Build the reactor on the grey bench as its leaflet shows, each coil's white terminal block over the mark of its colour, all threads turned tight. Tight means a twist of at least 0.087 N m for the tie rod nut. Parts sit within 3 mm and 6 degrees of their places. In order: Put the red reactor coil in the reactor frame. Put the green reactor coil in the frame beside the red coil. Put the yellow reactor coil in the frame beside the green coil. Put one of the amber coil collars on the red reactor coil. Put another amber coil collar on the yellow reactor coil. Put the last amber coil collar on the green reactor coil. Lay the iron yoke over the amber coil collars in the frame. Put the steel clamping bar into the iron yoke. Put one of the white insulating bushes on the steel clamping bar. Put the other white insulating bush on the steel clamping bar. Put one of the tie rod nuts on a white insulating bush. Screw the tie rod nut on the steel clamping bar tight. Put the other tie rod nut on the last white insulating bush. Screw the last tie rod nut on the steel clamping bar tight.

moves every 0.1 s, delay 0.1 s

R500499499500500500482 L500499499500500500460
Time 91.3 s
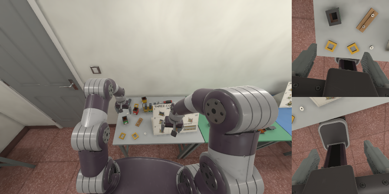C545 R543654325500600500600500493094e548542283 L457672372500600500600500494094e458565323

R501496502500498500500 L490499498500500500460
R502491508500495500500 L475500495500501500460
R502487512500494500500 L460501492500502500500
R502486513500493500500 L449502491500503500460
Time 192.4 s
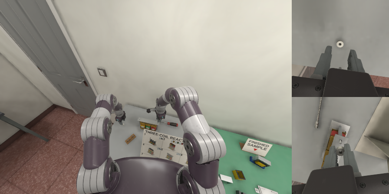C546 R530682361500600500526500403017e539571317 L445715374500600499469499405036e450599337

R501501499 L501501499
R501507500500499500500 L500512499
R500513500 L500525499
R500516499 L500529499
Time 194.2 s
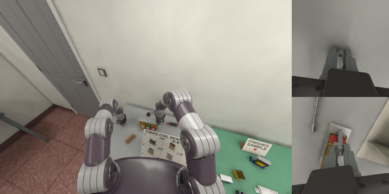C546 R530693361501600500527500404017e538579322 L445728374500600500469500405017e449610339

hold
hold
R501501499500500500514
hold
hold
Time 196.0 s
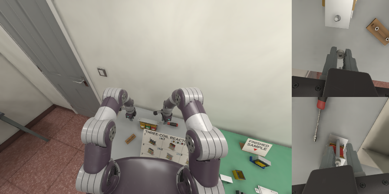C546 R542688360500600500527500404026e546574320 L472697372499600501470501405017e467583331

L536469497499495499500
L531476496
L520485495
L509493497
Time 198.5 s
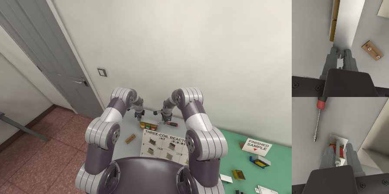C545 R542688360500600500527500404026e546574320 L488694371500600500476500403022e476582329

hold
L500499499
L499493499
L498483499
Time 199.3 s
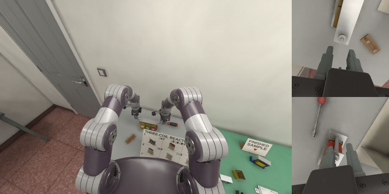C546 R537686359500600501533501406026e543573319 L479686372500600500487500401031e471576327

R451497489500481500500 L443494504499480500500
R450504490500481500500 L444498503499481501500
R450510490500481500500 L444501502500481501500
R449514490500480500500 L443501501500480501500
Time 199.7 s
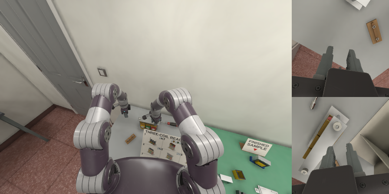C546 R518686355501600501557500418026e533572316 L457684374500600499515499401031e459574327

R449515489500480501500 L444503500500481501500
R449516489499481501500 L444507500500481501500
R452519489500481501500 L449509501500482501500
R455525488500481501500 L458510501500485501500
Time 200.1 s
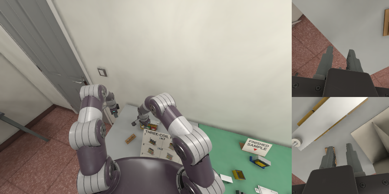C546 R497692351501600500577499436026e519579315 L434686374501600499541499409031e446577328

R458530487500480501500 L472507501500490501500
R461534486500480501500 L488503500
R466534487500482501500
R473530489500485502500 L501499499501500501500
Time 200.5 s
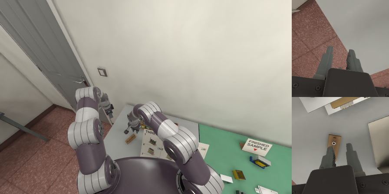C546 R480705346501600500592499460026e507591313 L424688374501600499552499414031e439581329

R481521493500490502500
R492509496501495501500
hold
hold
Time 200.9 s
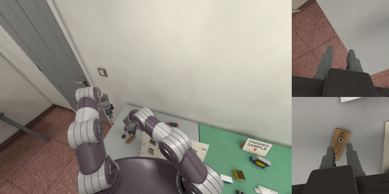C546 R473713344500600500596500472026e502600312 L424689375500600500552500414031e439580328

R501500499
hold
R501501500
R502511501
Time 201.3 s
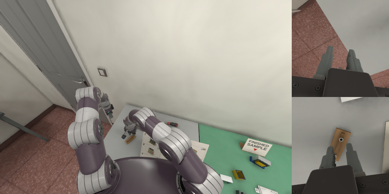C546 R473713344500600500596500472026e501600312 L424689375500600500552500414031e439581329

R504522502500501500500
R504525502
R503522501
R501513499
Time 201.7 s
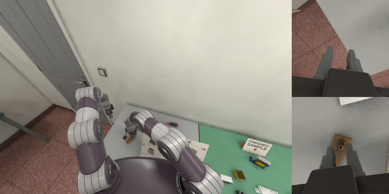C546 R474721345500600500596500471026e501607314 L424689375500600500552500414031e439581328

R501505499
hold
hold
R501499499500500500474
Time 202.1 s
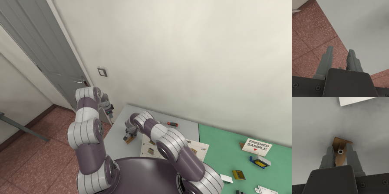C546 R474724345500600500596500471026e501610314 L424689375500600500552500414031e439581329

hold
hold
hold
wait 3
R502489501500498501500
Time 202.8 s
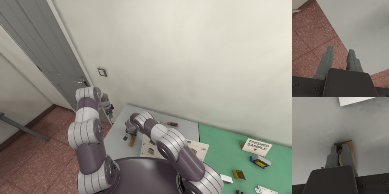C546 R474724345500600500596500471010e501610314 L424689375500600500552500414031e439581329

R503477505500495501500
R505465512500489500500
R508458517500484499500
R509457520500481499500
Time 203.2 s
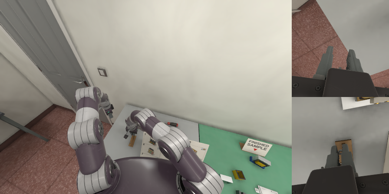C546 R475716348499600500598501479010e503604315 L424689375500600500552500414031e439581329

R509459519500480500500
R509466516500480500500
R508472515500480499500
R508477513500480499500
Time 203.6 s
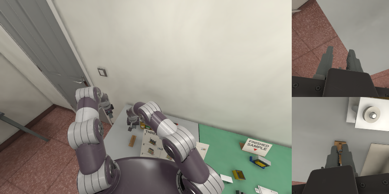C546 R478700355499600501600501507010e508593316 L424689375500600500552500414031e438581328

R508481511500481500500
R508484509500481500500
R507487508500480500500
R507488508500480500500
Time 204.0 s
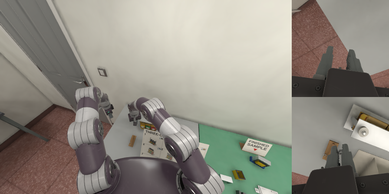C546 R481692361499600500594501534010e511588317 L424689375500600500552500414031e438581328

R507490508500480500500
R507491507500481499500
R506491507500481499500
R506492506500480500500
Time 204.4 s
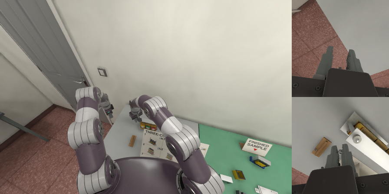C546 R484688364500600500580501560010e513587318 L424689374500600500552500414031e438581328

R506493506500480500500
R505494506501481500500
R505495505501481500500
R504497505500481500500
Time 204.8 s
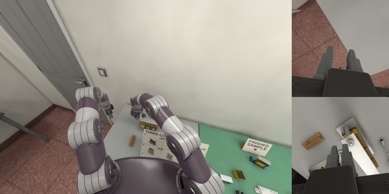C546 R486685367500600500560500580010e515586319 L424689374500600500552500414031e438581328

R503498504500481500500
R503499503500480500500
R504498502501480500500
R504498502500481500500
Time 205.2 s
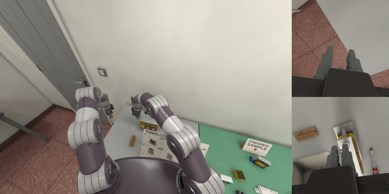C546 R487684369500600500535500594010e515587320 L424689374500600500552500414031e438581328

R503498502500481500500
R503499501500481500500
R503498501501480500500
R504498501500480500500
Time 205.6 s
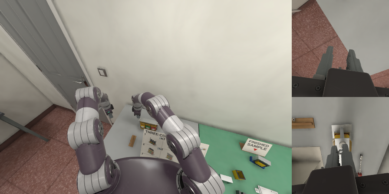C546 R488684371500600500508500600010e516587321 L424689374500600500552500414031e438581328

R504498501500481500500
R503498500500484501500
R502498500500487501500
R502499500500492500500
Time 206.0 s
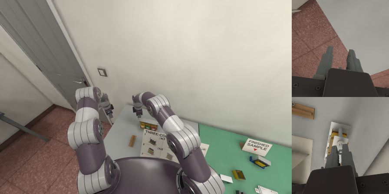C546 R489684371500600500480500598010e517587321 L424689374500600500552500414031e438581328

hold
hold
hold
R501504498
R501508498501500501500
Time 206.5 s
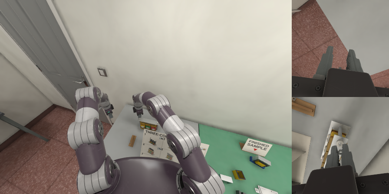C546 R489684372500600500474500596010e517587321 L424689374500600500552500414031e438581328

R501511498
R502511498
R501509499
R501506499
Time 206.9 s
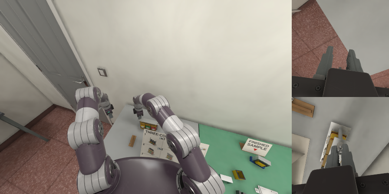C546 R489689371499600500473500596010e516590322 L424689374500600500552500414031e438581328

R501504499
R501504499
hold
hold
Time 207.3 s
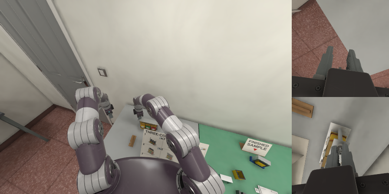C545 R489690372499600501473499596010e516591323 L424688375500600500552500414031e438581329

R501498499
R501491499
R501483499
R501480498
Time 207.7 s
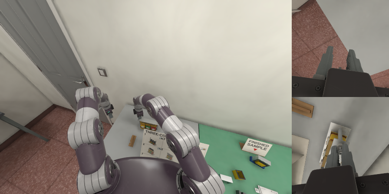C546 R489689371499600500474499596010e516590322 L424689375500600500552500414031e438581328

R502487497
hold
R501499499
hold
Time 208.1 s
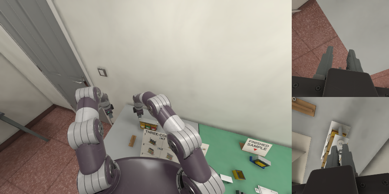C545 R490683371499600500473499596010e517586321 L424688375500600500552500414031e438580329

R501500499
R501504500
R501509500500500499500
R501511500
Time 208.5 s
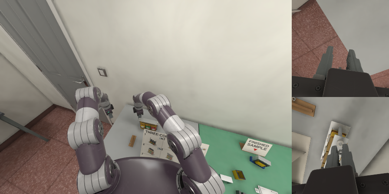C546 R489684371499600500473500596010e517587321 L424689374500600500552500414031e438580328

R501511500
R501509499
R501506499
R501504499
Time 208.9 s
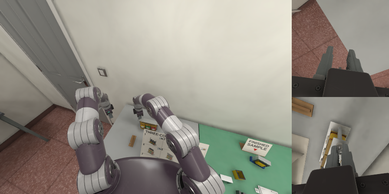C546 R490689372500600500473500596010e516591322 L424689374500600500552500414031e438581328

R501504499
hold
hold
R501498499
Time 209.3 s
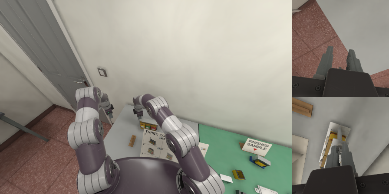C545 R489690373500600501473500596010e516592323 L424688375500600500552500414031e438581329

R501491499
R501483499
R501480498
R501487498
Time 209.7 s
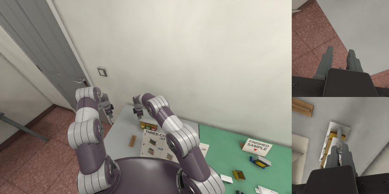C546 R489685372500600500473500596010e517588321 L424689374500600500552500414031e438580328

R501495498
hold
hold
hold
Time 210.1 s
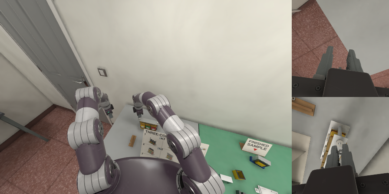C546 R489684372500600500473500596010e517587321 L424689374500600500552500414031e438581328

R502504499
R503509499500500501500
R503512499
R502511499
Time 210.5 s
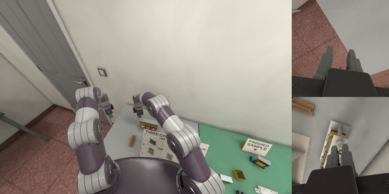C546 R490686372500600500474500596010e517589322 L424688375500600500552500414031e438580328

R501508499
R500505499
R500504498
R501504498
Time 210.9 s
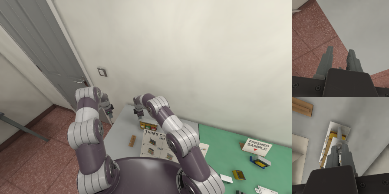C546 R490690372500600500474500596010e517591322 L424689374500600500552500414031e438580328

hold
hold
R501498498
R501491498
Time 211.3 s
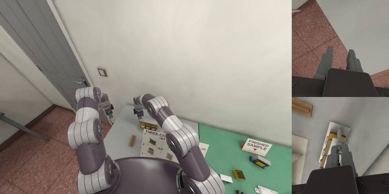C545 R490690372499600500473499596010e516591323 L424689375500600500552500414031e438581329

R501483498
R501480498
R501487498
hold
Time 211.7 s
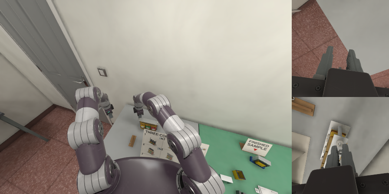C546 R490684372499600500474500596010e517587321 L424688374500600500552500414031e438580328

R501499499
hold
R501500499
R501504498
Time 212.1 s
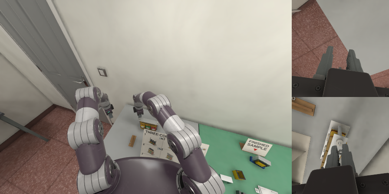C546 R490683372500600500473500596010e517587321 L424689374500600500552500414031e438581328

R501509497
R501511498
R500511499
R501509499
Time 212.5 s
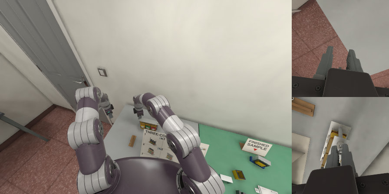C546 R490687372500600500473500596010e517589322 L424689374500600500552500414031e438581328

R501506498
R501504499
R501504499
hold
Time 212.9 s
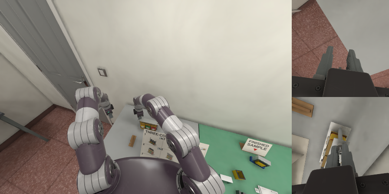C545 R490690372499600500473500596010e516591323 L424688375500600500552500414031e438581329

hold
hold
R501501498
R501498498
R500497499
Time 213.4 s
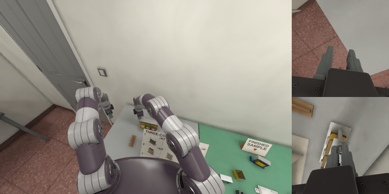C546 R490689371500600500473500596010e516591322 L424689375500600500552500414031e438581329

R499496499
R499498498
hold
R501501499
